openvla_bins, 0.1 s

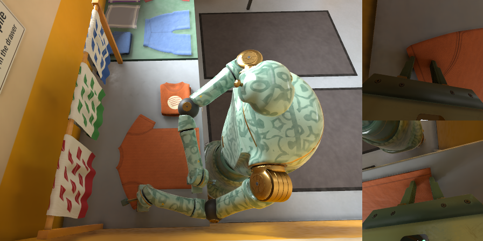R 72 318 1043, 1 41 91, 2 91 -41, 35. L -202 388 1011, -33 40 86, -3 -91 41, 40. Base. Camera 1896, -1 -41 -91

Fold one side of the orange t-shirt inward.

128 128 128 128 128 128 80 128 128 128 128 128 128 93 128 128 128
